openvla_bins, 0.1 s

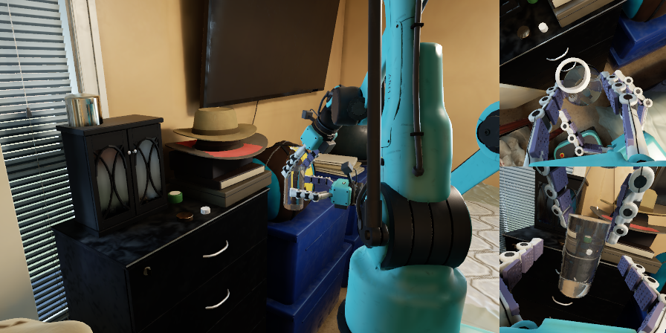R 141 55 1019, -90 -12 41, 43 -26 87, 116. L 135 8 1006, -37 66 66, 77 -18 62, 60. Camera 498, 0 -96 -29

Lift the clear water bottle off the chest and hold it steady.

128 128 128 128 128 128 255 128 128 128 128 128 128 119
